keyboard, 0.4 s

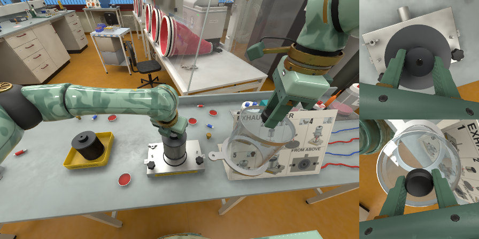R 217 226 229, 0 100 0, 33 0 94, 37. L -22 410 321, 12 96 27, 91 0 -41, 39. Base. Camera 618, 0 72 69, 100 0 0

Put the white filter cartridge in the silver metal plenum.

R> x17 L> f6 x14
